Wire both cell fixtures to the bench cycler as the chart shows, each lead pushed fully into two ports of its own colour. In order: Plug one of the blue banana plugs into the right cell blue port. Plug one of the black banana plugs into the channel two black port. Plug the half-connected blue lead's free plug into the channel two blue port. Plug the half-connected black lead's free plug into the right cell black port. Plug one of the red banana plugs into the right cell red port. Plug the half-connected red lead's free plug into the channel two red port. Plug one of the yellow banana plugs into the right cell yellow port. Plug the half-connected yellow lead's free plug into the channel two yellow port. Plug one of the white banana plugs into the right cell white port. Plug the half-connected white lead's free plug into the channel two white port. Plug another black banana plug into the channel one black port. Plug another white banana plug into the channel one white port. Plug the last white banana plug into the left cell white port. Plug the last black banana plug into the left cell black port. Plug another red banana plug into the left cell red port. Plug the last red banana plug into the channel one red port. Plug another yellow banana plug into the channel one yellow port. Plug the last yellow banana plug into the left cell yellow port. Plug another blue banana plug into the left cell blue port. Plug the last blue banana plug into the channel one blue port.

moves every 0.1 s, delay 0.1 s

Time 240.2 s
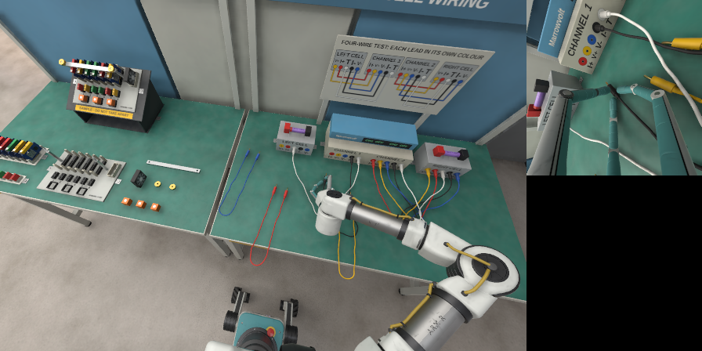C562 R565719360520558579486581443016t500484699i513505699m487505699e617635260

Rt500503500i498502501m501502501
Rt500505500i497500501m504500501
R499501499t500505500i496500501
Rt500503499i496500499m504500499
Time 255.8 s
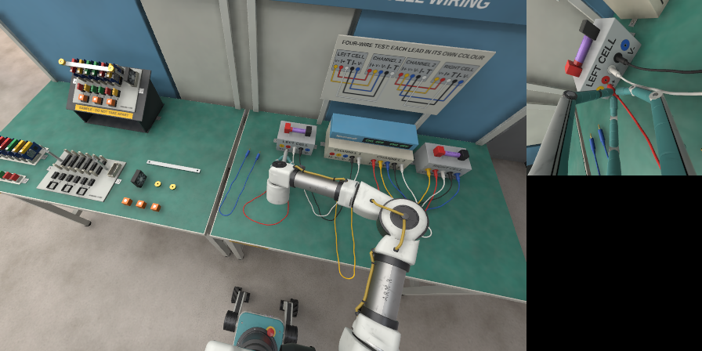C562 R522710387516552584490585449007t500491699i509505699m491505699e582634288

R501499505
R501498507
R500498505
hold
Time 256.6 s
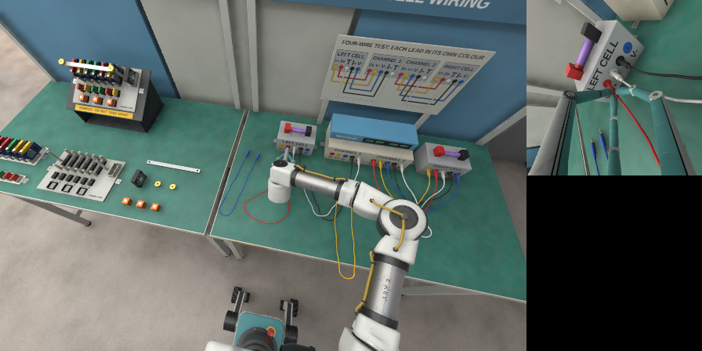C562 R523710389517551584490586450006t500492699i509504699m491505699e582635288

R502496510497500500500t500514494i480489491m520489491e497498501
R503495510497500501500t500514494i479488490m522488490
R503496511t500506498i485491494m515491494
R503497509t500504499m516491494
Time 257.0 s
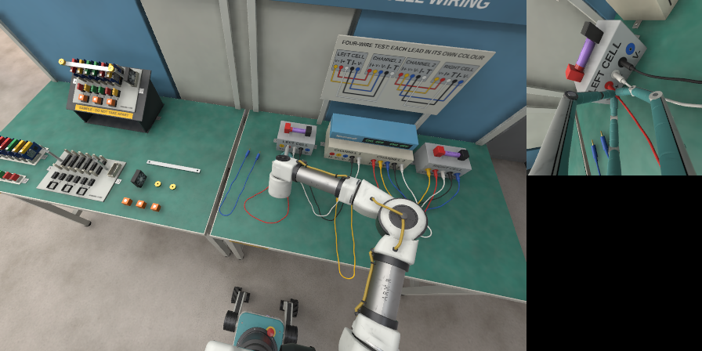C562 R524710392516554582490584447001t500497696i507504698m492504698e581634288

R504497510t500502500m514492494
R504497510t500499501i490493496m511494496
Rt500497501i493495497m508495497
hold
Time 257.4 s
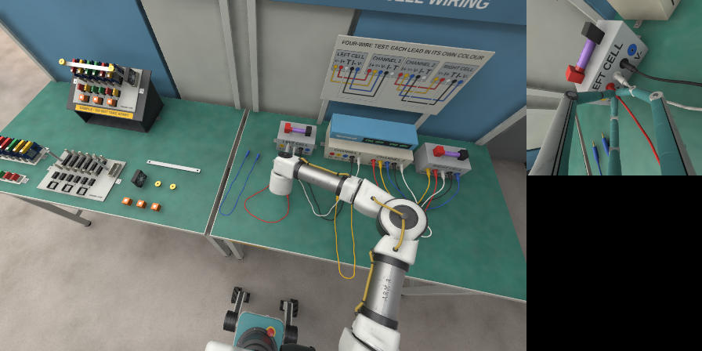C562 R524709394516555582490584446002t500496697i507505698m492505698e581634289

Ri493495498
R502498505t500501500i494495498m506495498
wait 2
R501499502
R500499499
R500500497
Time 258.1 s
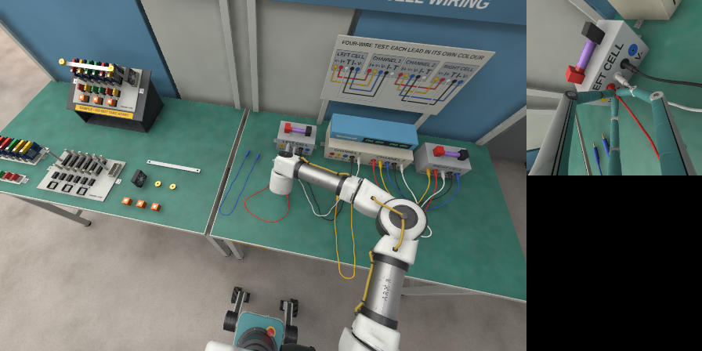C562 R524709394516555582490584446004t500495697i508506698m492506698e581634288

R499500495
R499500495t500502499i494497498m507497498
Ri495499499
Ri494498499m507497498
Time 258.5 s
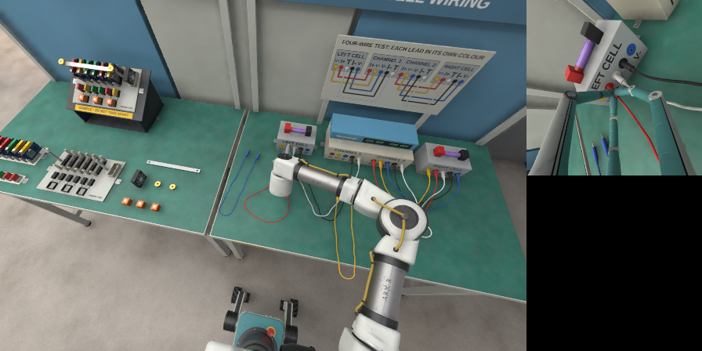C562 R524710392516554582490584447002t500494698i507503698m492503698e582634288

hold
Rt500502500i494498498
hold
Rt500499500i497500499m503500499
R498499498t500495501i503503501m498503501
R498497497t500491501i507505501m494505501
R498493495i507506501m494506501
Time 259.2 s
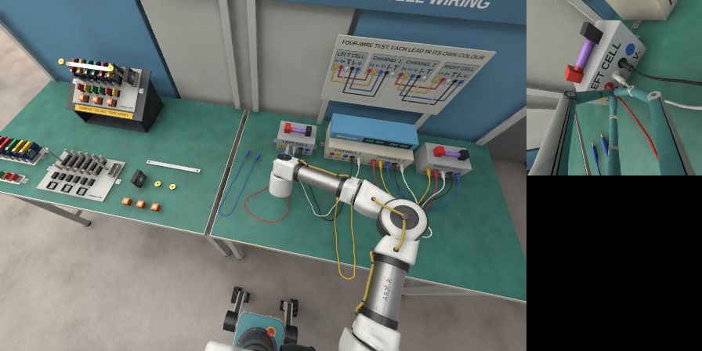C562 R524710392516554582489584447003t500492698i507502698m492503698e582634288

R497483489t500496501
R497476481i502501500m499501500e506484493
R499478467499497500500e516482487
R503488454499494499500e527484481
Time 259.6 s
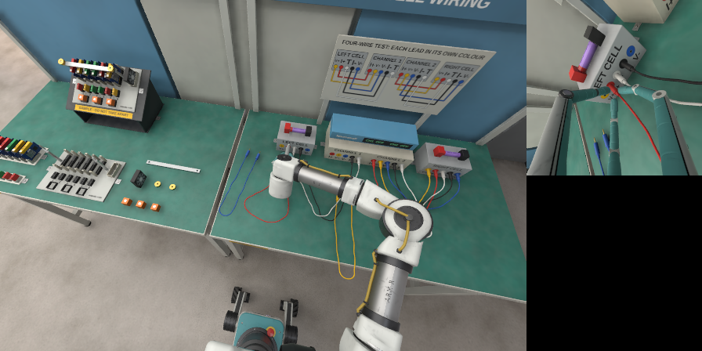C562 R523706389516554582489584447019t500484700i513508699m486508699e583632286

R507498444498491500500e536490476
R509504438498490500500e540495473
R509505436497489500500e541496470
R509507435497489500500e539499469
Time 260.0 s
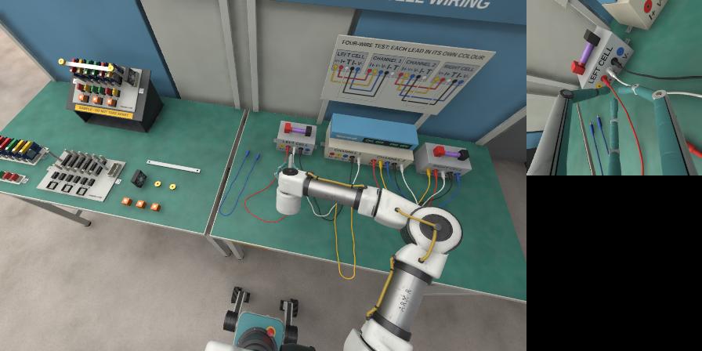C562 R525704372509555583494583445019t500484700i514508699m486508699e594627279

R508508437497489500500e538499468
R507511441497490500500e535503470
R506517451498493500500e525509479
R504522462e517514489
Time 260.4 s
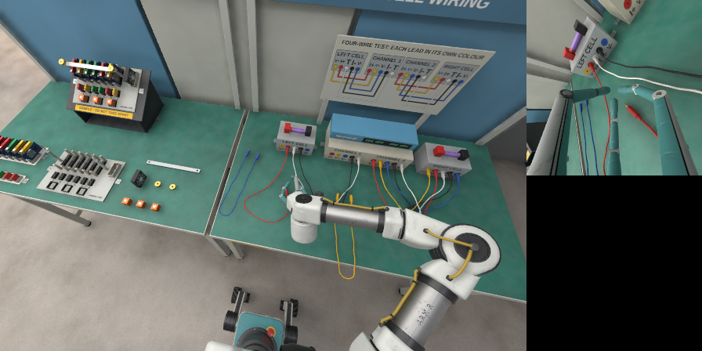C562 R528707351498558582502582442019t500484700i514508699m486508699e606626269

R501519477e506513498
hold
hold
R499500499
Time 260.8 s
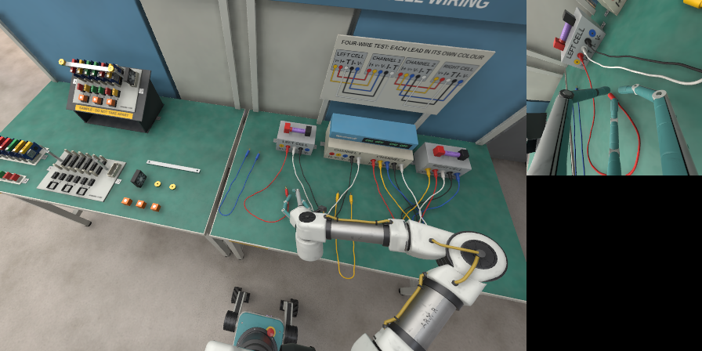C562 R529713341495559581503581442019t500484700i514508699m486508699e610630267

hold
R498500500500499500500
R490502501500497500500
R482506503500495500500
R480510506500495500500
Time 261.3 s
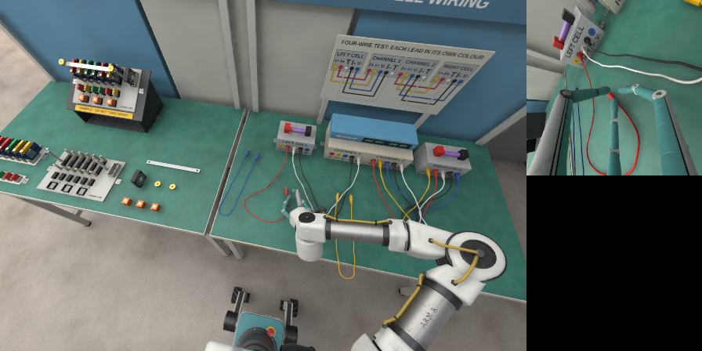C562 R528713341495559581504581441019t500484700i514508699m486508699e610630267

R486513509
R493512509e495508507
R497510506
hold
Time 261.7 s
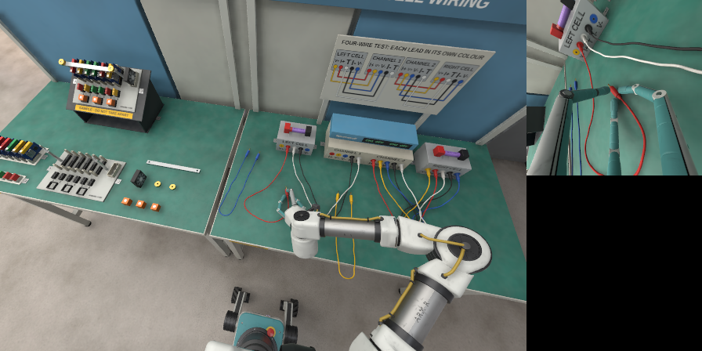C562 R523718344491559580507581442019t500484700i514508699m486508699e607633271

R499503500
Ri500502501
Rm500503501
Ri500504502
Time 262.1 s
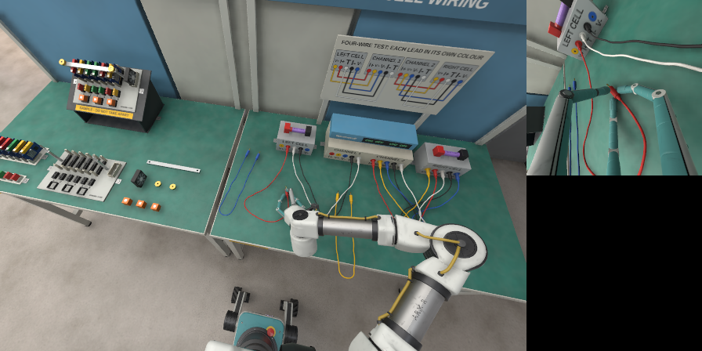C562 R523719345491559581506581442017t500484700i513505698m487505699e606634272

Rt500503500i498502501m501502501
R500501497t500506500i496500501m504500501
R500501495t500501499i498502500m501502500
Rt500502499i495500499m504501499
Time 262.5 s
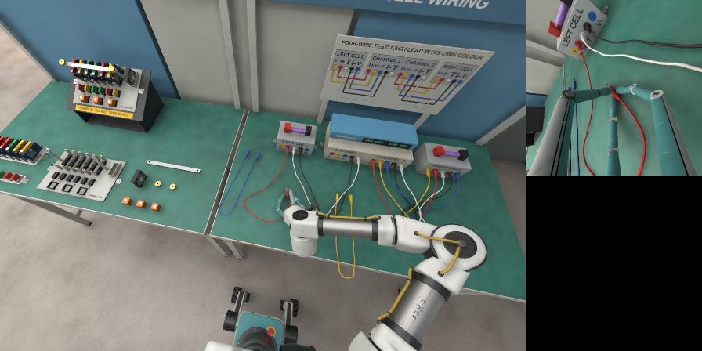C562 R523719345491559581507581442012t500488700i512504699m488504699e606634272

Rm503501499
R499500498i496501499
hold
hold
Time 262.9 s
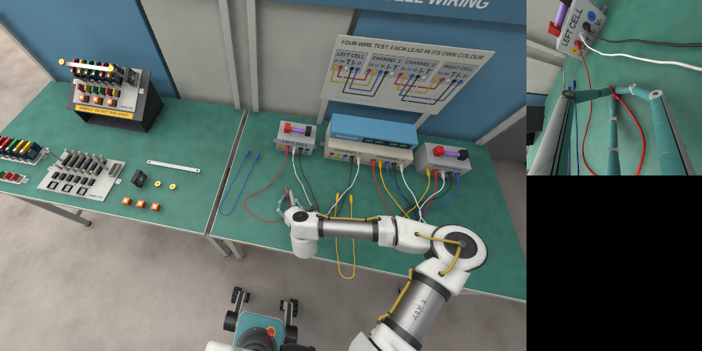C562 R523719344491559581506581442010t500489699i511503699m489503699e607634272

hold
R499499498
R499498498
R499497499
R499496499
R499493500
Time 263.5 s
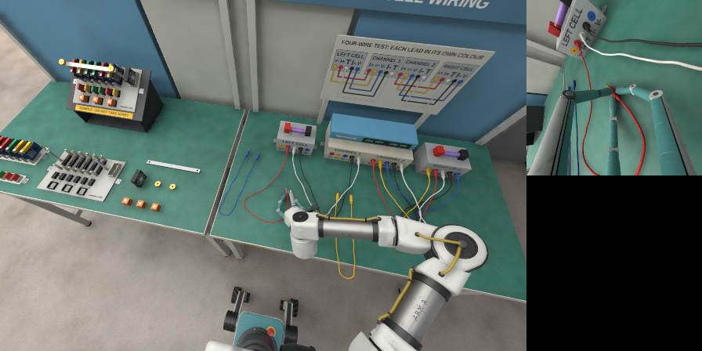C562 R523719343491559580506581442010t500490699i511504699m489504699e607634272

R499489499
R499483499
R499480499e502486493
R499484500
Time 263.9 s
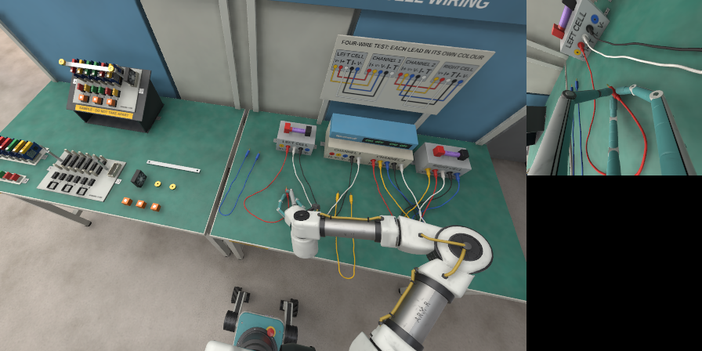C562 R523716343491559580506581442010t500490699i511504699m488505699e607632271

hold
R498497499
hold
hold
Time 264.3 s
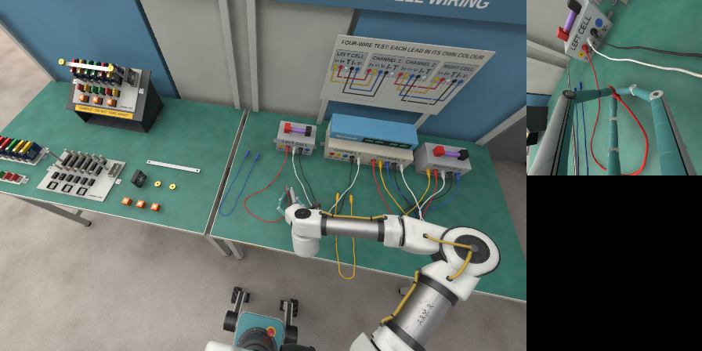C562 R523713343491559580506581442010t500490699i511504699m488505699e607629269

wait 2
R499488507
R501477514
R510473521501502500500
R522478523501505499500e509490487
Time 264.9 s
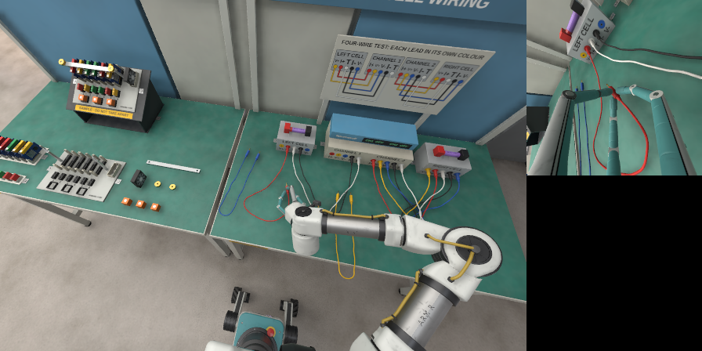C562 R523710345491559581506581442010t500490699i510504699m488505699e607627269

R537487525501508500500e515495483
R547492527501509500500e517501481
R553496527502510500500e518505481
R555497527502511499500
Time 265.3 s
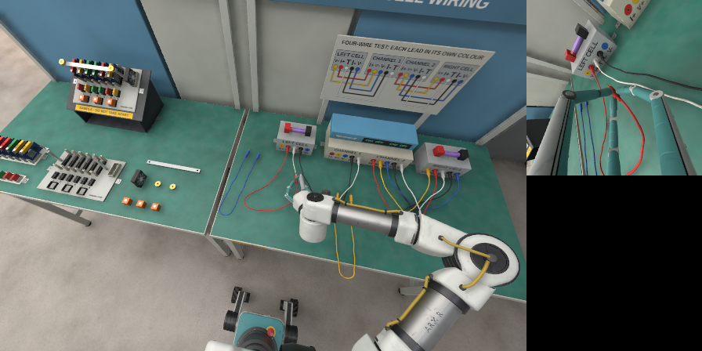C562 R534704354497558581502582442010t500490699i510505699m488505699e611625264

R555498527502511499500
R554497527502511500500e513508487
R554498527502511500500e510508490
R551498526502510500500e508507492
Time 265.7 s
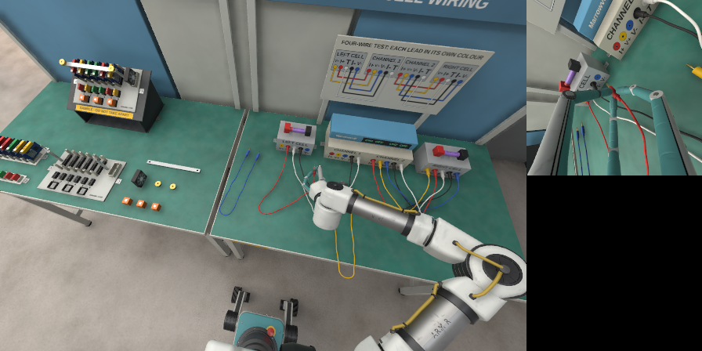C562 R551704363506556582496583444010t500490699i510505699m488505699e616627259

R539504524502507499500e506509497
R525509521e501510503
R513516518501502499500e497511509
R506517516
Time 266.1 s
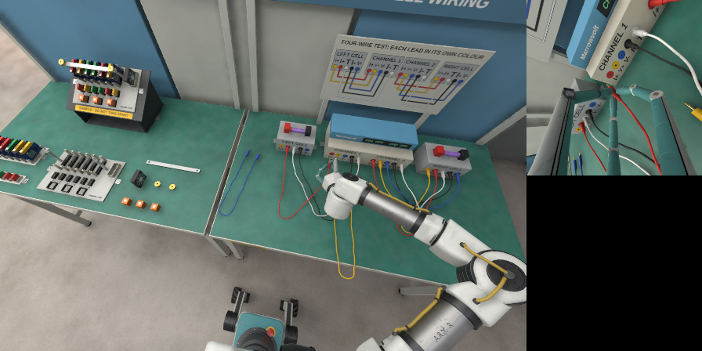C562 R568705373515555582490584446010t500490699i510505699m488505699e618629257

R502514510
hold
hold
hold
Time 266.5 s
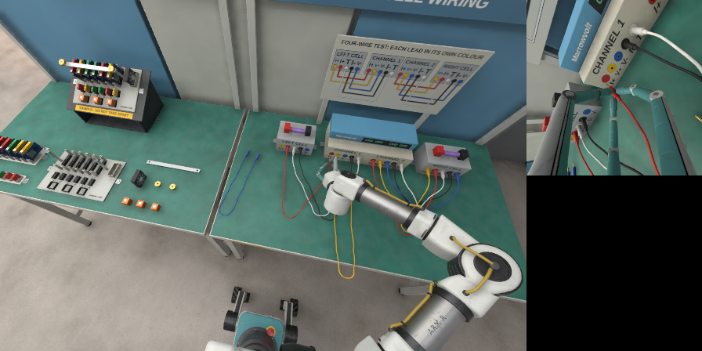C562 R570710377516554582490584446010t500490699i510505699m488505699e616632260

hold
hold
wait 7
R501500498505504499500
R502501497509508498500
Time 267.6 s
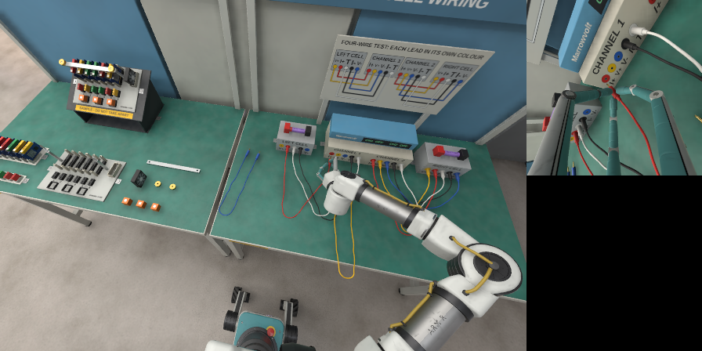C562 R570710377516554582490584447010t500490699i510505699m488505699e616632260

R501502497
R500500498505504499500
hold
hold
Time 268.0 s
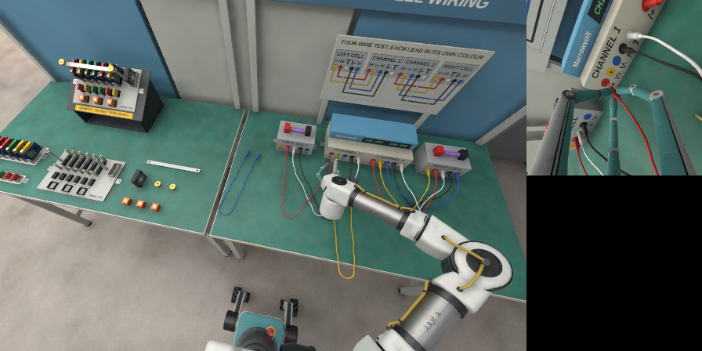C562 R572710377523547585488588454010t500490699i510505699m488505699e616635262

hold
hold
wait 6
R498499500504502499500
R498500500508503499500
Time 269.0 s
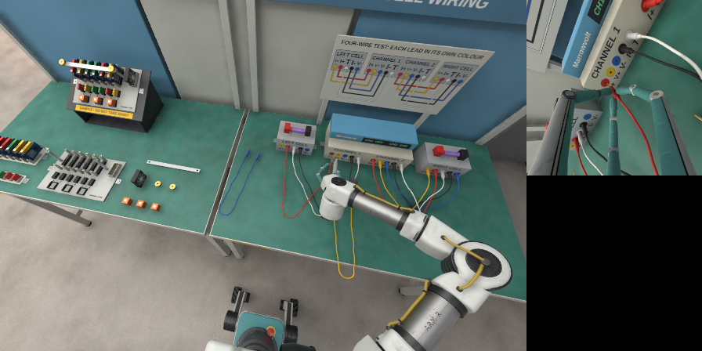C562 R572710377523547585488588455010t500490699i510505699m488505699e616636262

R498502500511504498500
R499501500511504498500e495514509
R499500501508503498500
R499499503
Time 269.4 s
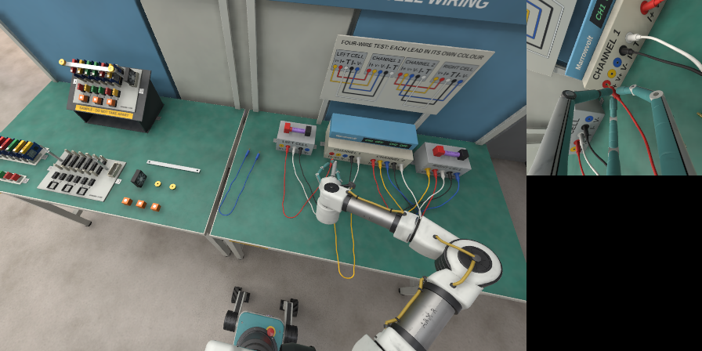C562 R572711377527538589488593464010t500490699i510505699m488505699e615640264

R500498506
R500498507
R500498505
hold
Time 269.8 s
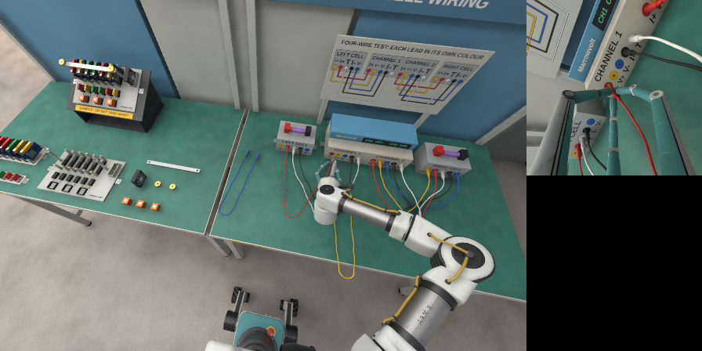C562 R572710379529534589488594468010t500490699i510505699m488505699e613640266

hold
hold
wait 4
R500497502495497501500
R501495505490494502500
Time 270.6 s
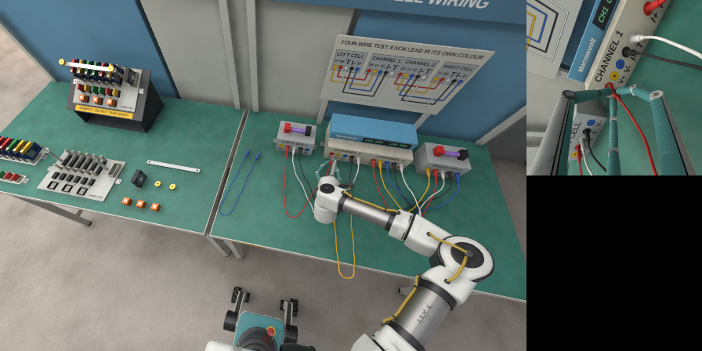C562 R572710380529534589488594468010t500490699i510505699m488505699e613641266

R502493506488493502500
R501494505488493502500
R501495504488494502500e502484493
R501495504489494502500e501484494
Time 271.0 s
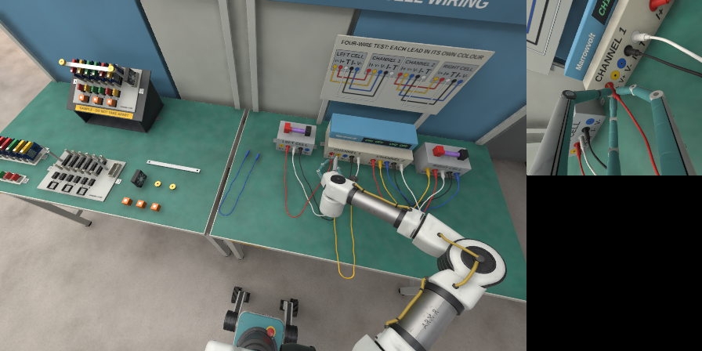C562 R573710381522545586489589456010t500490699i510505699m488505699e615636264

R500495503
R499497502496497501500
hold
hold
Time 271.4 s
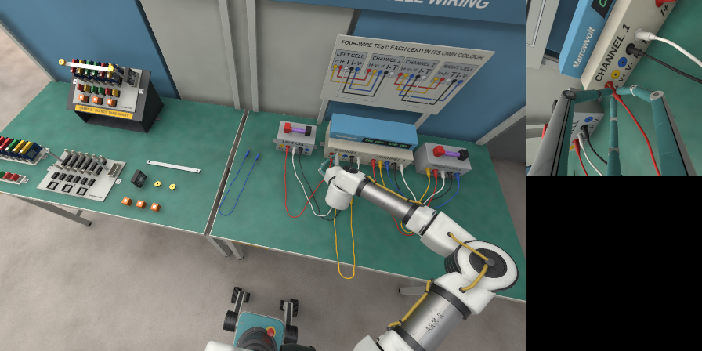C562 R573710382517554583490584447011t500490699i510506699m488505699e615631262

hold
hold
hold
R500498500t500505498i491495497m509496497
R500498502t500512496i483490493m518491493
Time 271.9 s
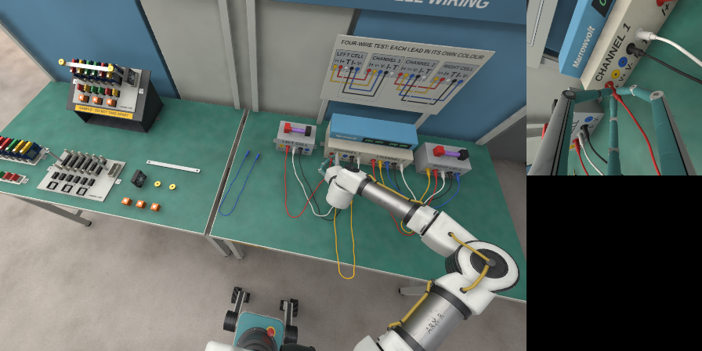C562 R573709382516555582490584446011t500490699i510506699m488505699e615631262

R501498504t500517493i475486488m525487488
R501498506t500513494m525487488
R500498507t500513495i478488489m522489490
R500497506
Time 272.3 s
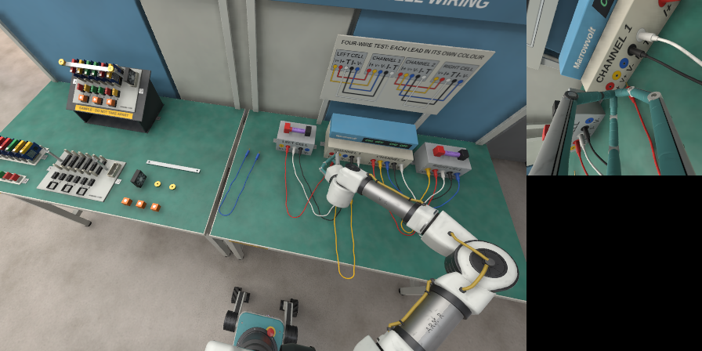C562 R573709383516555582490584446000t500497696i505503697m494502697e615631262

R500497505t500493504i502501502m498502502
R500498503t500501500i492495497m508497497
Rt500496503i502501502m499502502
Rt500502499i494497497m506498498
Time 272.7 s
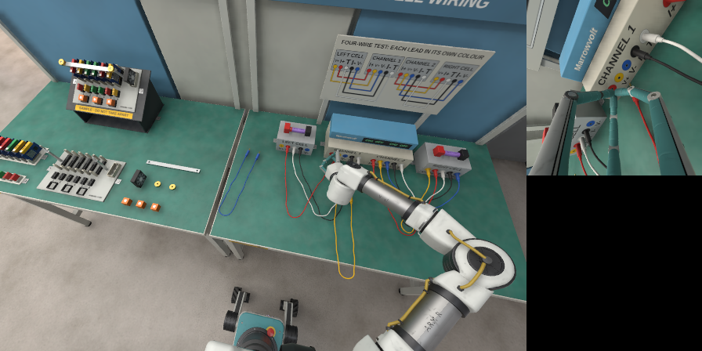C562 R574709386516555582490584446000t500494698i506503699m494502698e614631263

Rt500498502i501501501m499501501
Rt500498501
R498497499t500495501i504503501m496503501
R497488495t500492500i507504500m493504500
R495479491500501500500e501491495
R494477489500507500500e496487500
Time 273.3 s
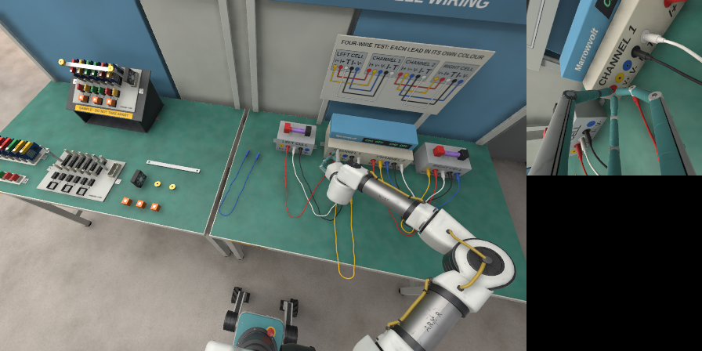C562 R573708385516555582490584446011t500488700i510506700m490506699e614631263

R493483489499513501500e487488510
R491491491498518501500
R491495491497521501500
R491499490497522501500
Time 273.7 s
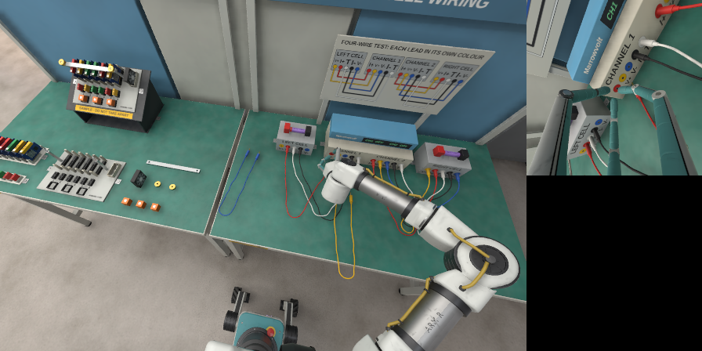C562 R572702382525555580483583447018t500484700i513508699m487507699e611627264

R491502490498522501500
R492509490498517500500
R493515489499512500500
R494524488499507500500e489511513
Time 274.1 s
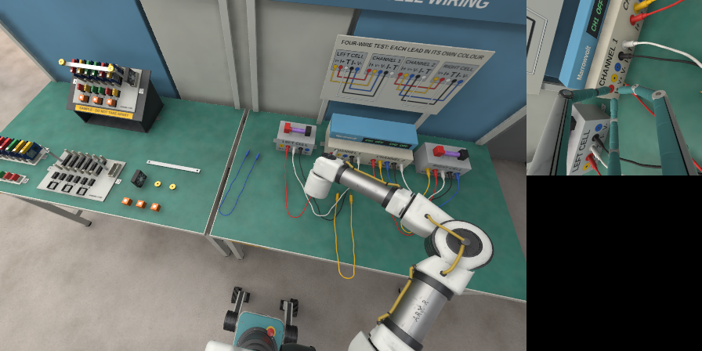C562 R571704378542558570469581451018t500484700i513508699m486507699e602626273

R495529488e493513510
R496523492
hold
hold
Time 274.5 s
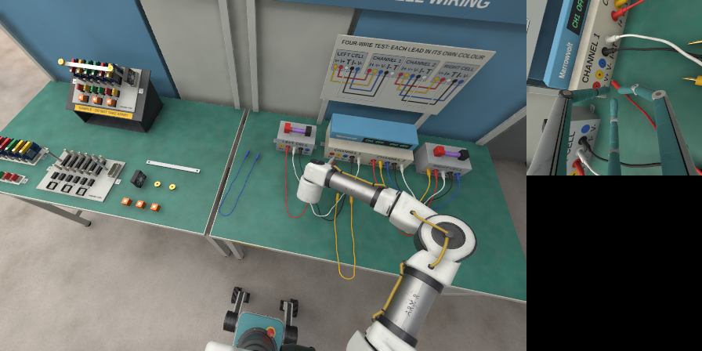C562 R570712374546559566466581452018t500484700i513508699m486507699e599629276

hold
hold
R505498507500501500500
R511499514500502500500
R512506515
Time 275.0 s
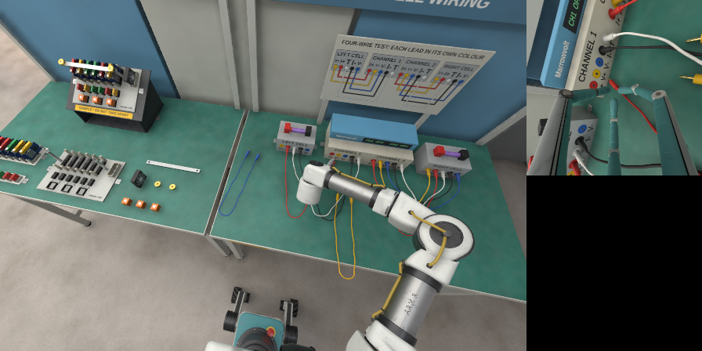C562 R570713374547559566466581452018t500484700i513508699m486507699e599630276

R508514511
R504516505
R502514503
R500508502
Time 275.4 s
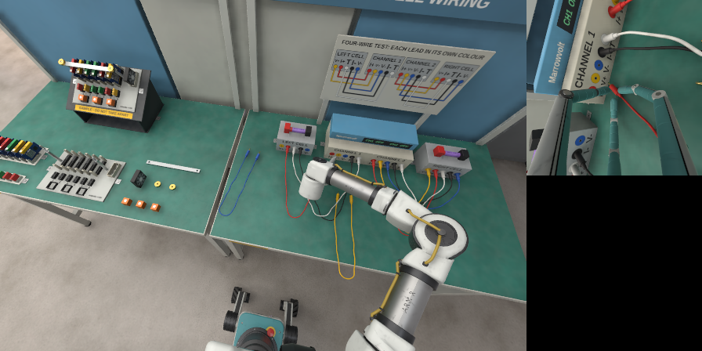C562 R574716379548559565465581452018t500484700i513508699m486507699e598633278

hold
hold
Ri500503501m500502501
hold
Rt500503500i497502501m501502501
